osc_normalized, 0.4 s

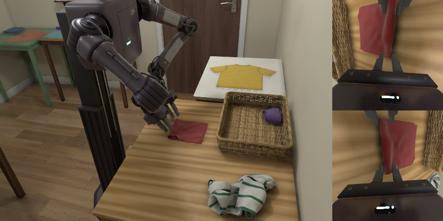R 261 -9 42, 52 13 -85, 85 0 52, 24. L 262 110 43, 51 -13 -85, -86 0 -52, 24. Base. Camera 621 -984 820, -29 79 -54, 95 30 -8

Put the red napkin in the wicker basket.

[-0.059, 0.006, 0.106, 0.028, 0.208, 0.013, 0.42, -0.060, -0.024, 0.104, -0.034, 0.207, 0.000, 0.42, 0.000, 0.000, 0.000]
